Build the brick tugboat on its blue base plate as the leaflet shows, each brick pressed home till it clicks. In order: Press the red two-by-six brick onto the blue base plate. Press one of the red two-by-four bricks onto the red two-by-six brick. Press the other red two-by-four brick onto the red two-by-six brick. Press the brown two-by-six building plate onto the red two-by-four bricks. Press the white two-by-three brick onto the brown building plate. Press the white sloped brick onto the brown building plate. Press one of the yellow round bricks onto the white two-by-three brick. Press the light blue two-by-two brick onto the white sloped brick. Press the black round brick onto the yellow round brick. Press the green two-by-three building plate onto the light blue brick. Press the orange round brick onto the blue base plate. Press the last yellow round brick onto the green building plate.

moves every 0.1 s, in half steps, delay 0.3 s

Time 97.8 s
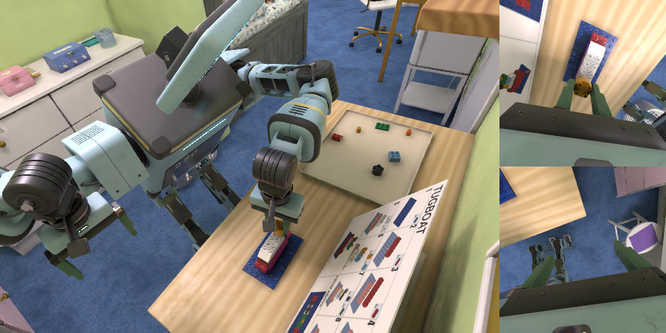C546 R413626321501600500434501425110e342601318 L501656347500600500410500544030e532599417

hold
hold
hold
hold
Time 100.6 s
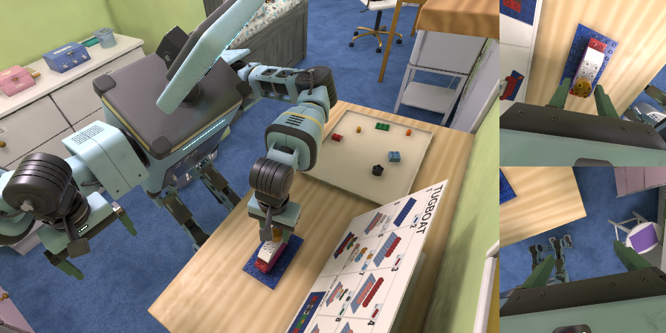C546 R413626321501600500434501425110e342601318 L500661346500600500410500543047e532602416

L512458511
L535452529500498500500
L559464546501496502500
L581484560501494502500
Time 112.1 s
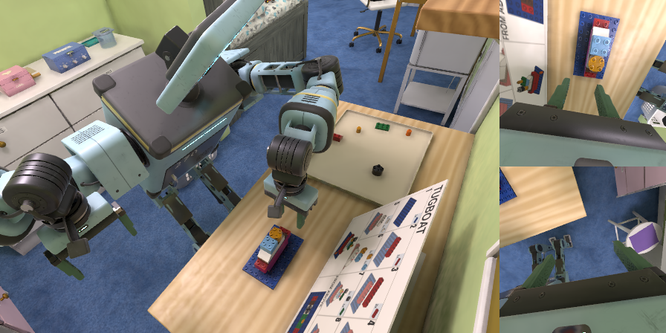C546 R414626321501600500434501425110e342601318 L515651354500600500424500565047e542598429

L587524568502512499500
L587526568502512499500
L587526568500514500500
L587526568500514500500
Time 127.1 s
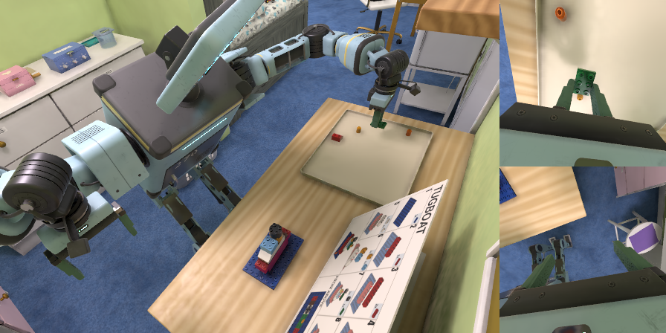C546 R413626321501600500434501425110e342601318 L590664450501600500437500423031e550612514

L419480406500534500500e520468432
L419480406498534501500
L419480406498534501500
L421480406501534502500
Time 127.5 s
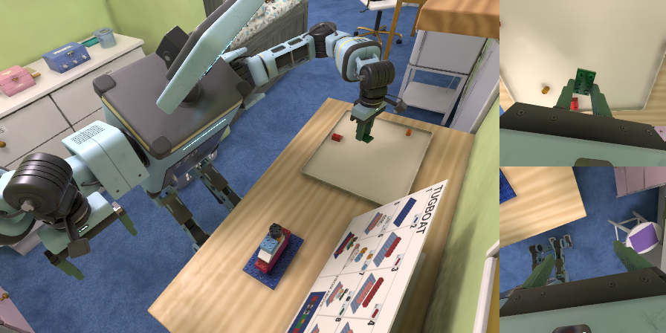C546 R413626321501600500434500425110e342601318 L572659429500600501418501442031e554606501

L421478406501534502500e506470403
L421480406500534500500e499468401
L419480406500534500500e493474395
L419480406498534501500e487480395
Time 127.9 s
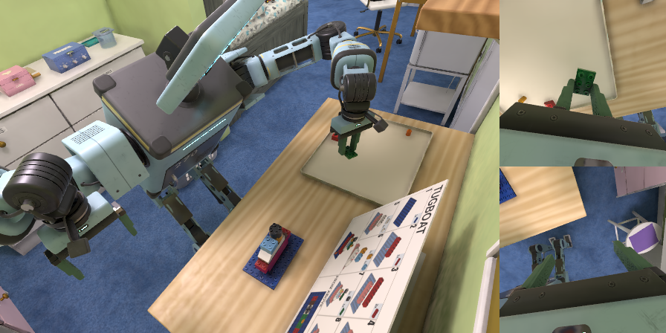C546 R414626321501600500434500425110e342601318 L554655408500600501406500466031e557600482

L421480406498534501500e479482395
L421480406500534500500e471486392
L418482405500534500500e463488392
L418486405498534501500e453488393
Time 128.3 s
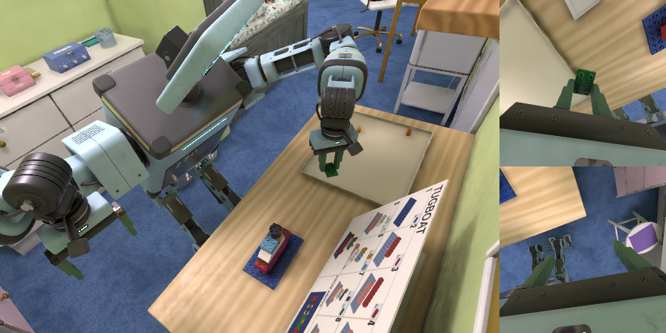C546 R413626321501600500434500425110e342601318 L536650387500600501400501492031e554595459

L421492406498534501500
L421492406500534500500
L422496410500534500500
L428500414498534501500
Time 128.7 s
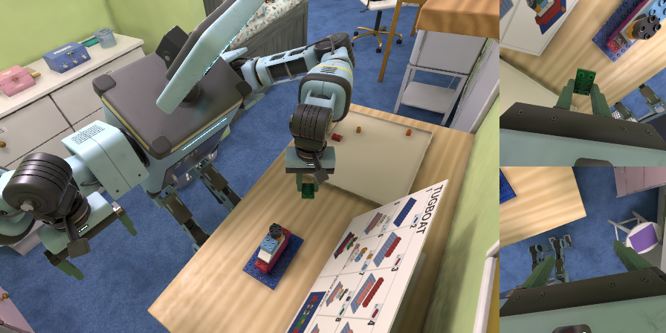C546 R413626321501600500434500425110e342601318 L518647366500600501402500518031e544593435

L440504427498534501500
L452506442500532500500
L469510462498524501500
L482514478497516499500
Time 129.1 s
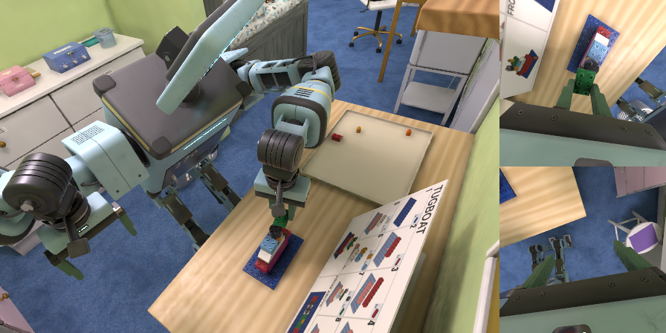C546 R413626321501600500434500425110e342601318 L502646347500600502410499543031e529595416

L495512491
L499510496500502500500
hold
hold
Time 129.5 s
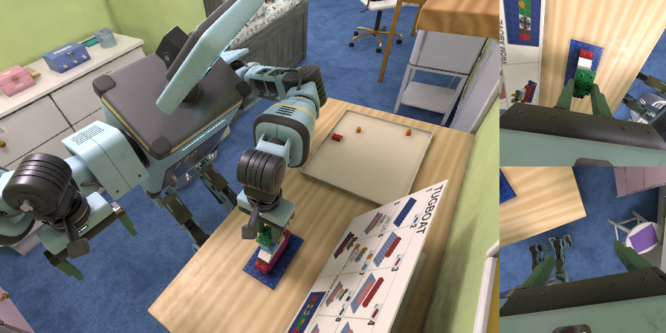C546 R413626321501600500434500425110e342601318 L495649339501600501418500557031e523598410

hold
L501500502
hold
hold
hold
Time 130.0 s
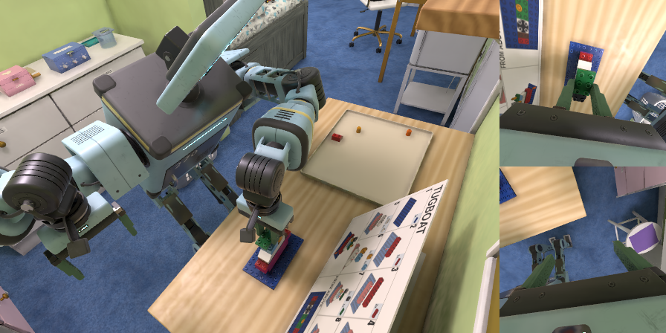C546 R413626321501600500434501425110e342601318 L495649339501600501418500557031e523598410

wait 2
L499506498
L499512498
L499518498
L502520499
L501522502
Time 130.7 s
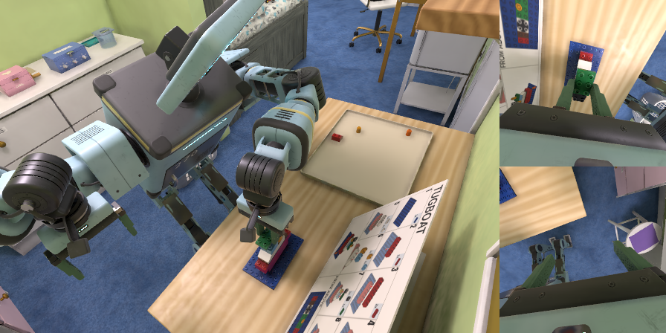C546 R413626321501600500434501425110e342601318 L495650339501600501418500557031e523599410

L501520502
L500514500
L500510500
L500516500
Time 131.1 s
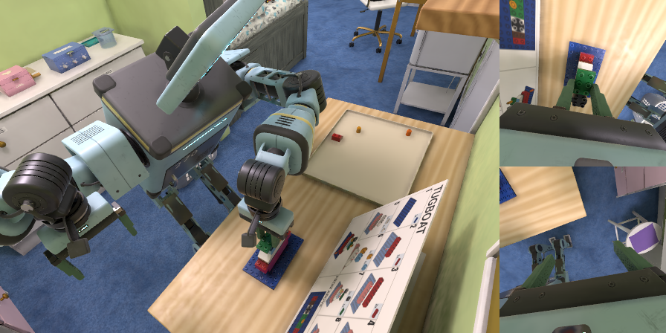C546 R413626321501600500434501425110e342601318 L495655339501600501418500557031e524601410

L500524500
L500522500
hold
L500510500
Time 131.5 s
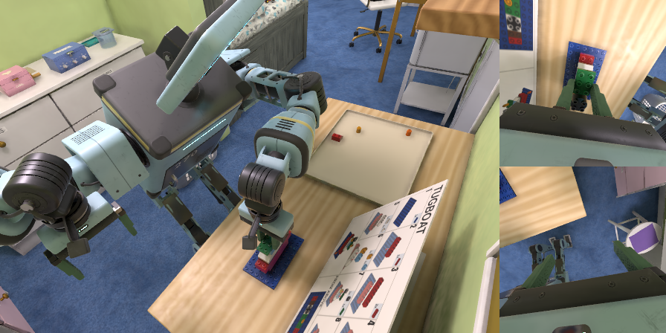C546 R413626321501600500434501425110e342601318 L496657339501600501418500557031e524602410

L500504500
L500502500
hold
hold
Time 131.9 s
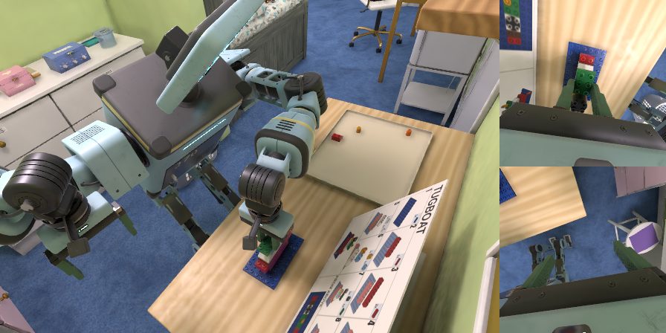C546 R413626321501600500434501425110e342601318 L496657339501600501418500557031e525602410

L500502500500500500510
hold
L500492500
L500470500
L509454508502494499500e500470513
L526446523502484499491e514464525
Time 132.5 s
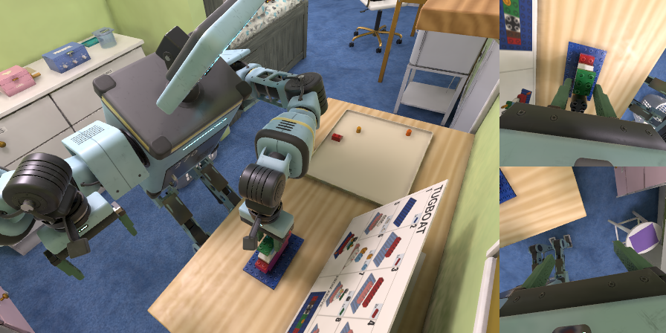C546 R413626321501600500434501425110e342601318 L496657339500600501418500557041e525602410

L550456545500472500500e541466548
L574478566500460500500e565478569
L589496578500454500500
L591506580501452502500
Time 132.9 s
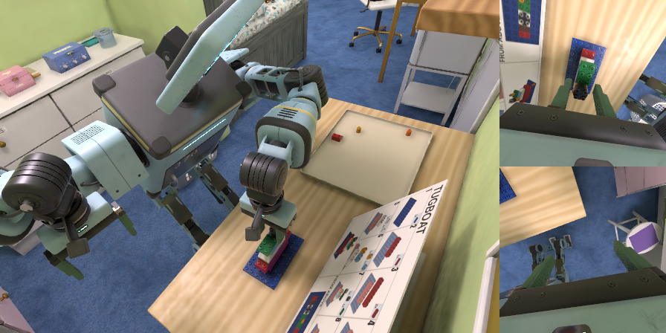C546 R413626321501600500434501425110e342601318 L499647342501600501413500550032e528595416

L589512580503450501500
L589516580502450499500
L589516580502452499500
L589518580500452500500e537502589
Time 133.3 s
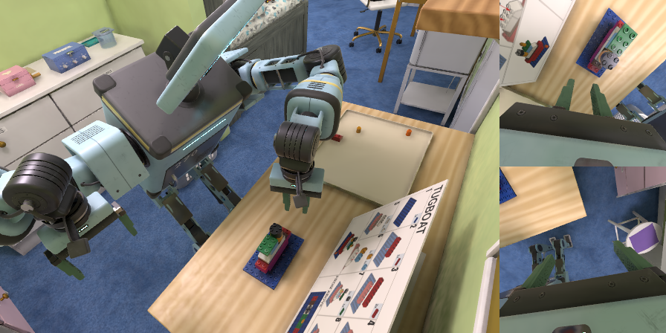C546 R414626321501600500434501425110e342601318 L519647359500600501401500517032e544594435

L589520578500452500500
L589520578500452500500
L591520578502452499500
L591520578502452499500
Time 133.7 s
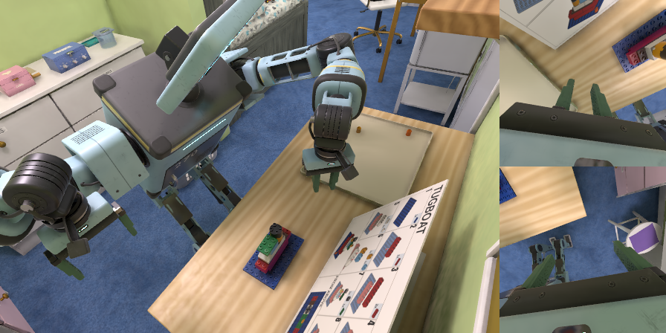C546 R414626321501600500434501425110e342601318 L538651377500600501402500479032e553595455

L589520578502450499500e510514575
L589520578500450500500e505514574
L591520578500452500500e501514569
L591522578500452500500
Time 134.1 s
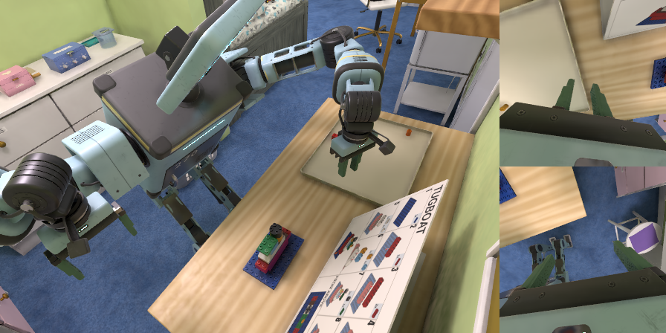C546 R413626321501600500434501425110e342601318 L558655395499600501417500445032e557600473

L589520578499452498500
L589522578502452499500
L591520578502452499500
L591520578499452498500
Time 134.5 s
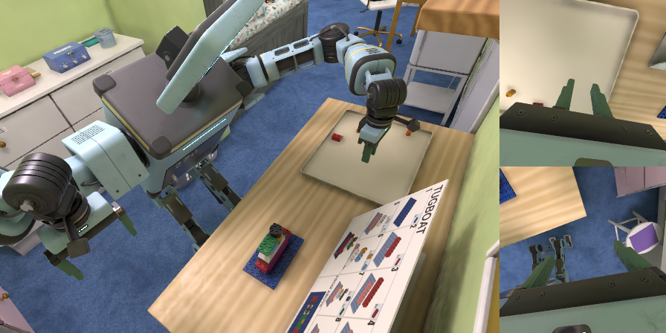C546 R413626321501600500434501425110e342601318 L578660412499600500443500418032e557604487

L589520578499452498500e496512527
L589520578500452500500e497508516
L587518575499452498500e500510506
L580520571501450497500e503510497
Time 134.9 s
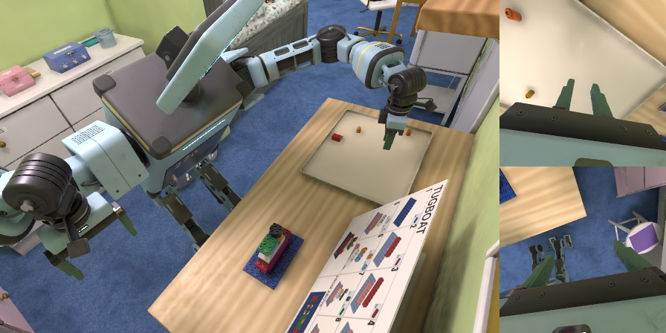C546 R413626321501600500434501425110e342601318 L598664430499600500477500403032e557608495

L568516560502452499500
L555512545499452498500
L540508531499458498500
L525504519499470498500
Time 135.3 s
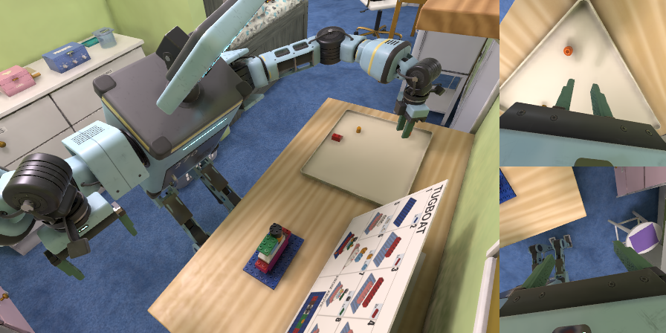C546 R414626321501600500434501425110e342601318 L616668446499600500514500401032e557610494

L513502508500484500500
L505502503500494500500
hold
hold
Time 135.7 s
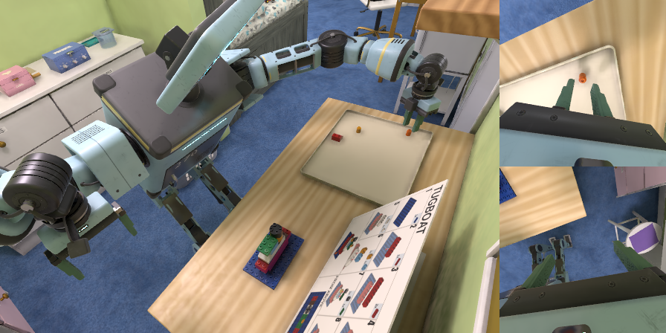C546 R413626321501600500434501425110e342601318 L624670452500600499541500409032e558611492

hold
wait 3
L500510500
L501520502
L501524502
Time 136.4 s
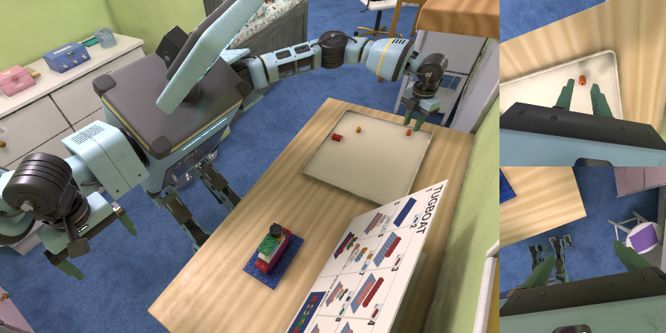C546 R413626321501600500434501425110e342601318 L624670452500600500542500409032e558611492

L500520500
L499516498
L500512500
L500506500
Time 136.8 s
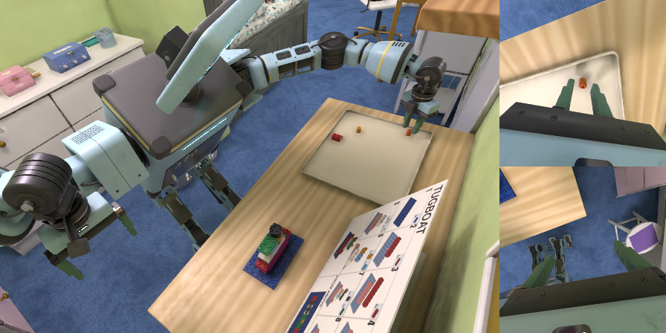C546 R414626321501600500434501425110e342601318 L624674453500600500542500409032e558613492

hold
hold
L500500500500500500468
hold
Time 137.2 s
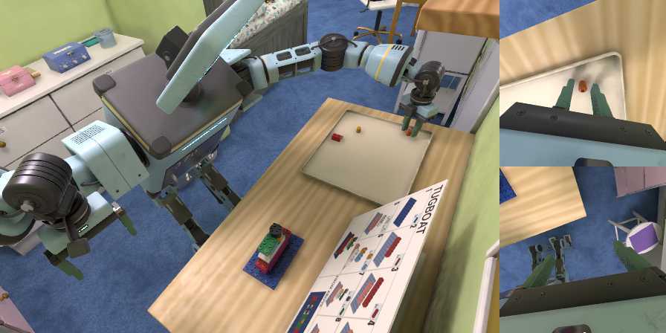C546 R413626321501600500434501425110e342601318 L624676453500600500542500409032e558614492

hold
hold
hold
hold
L500490500
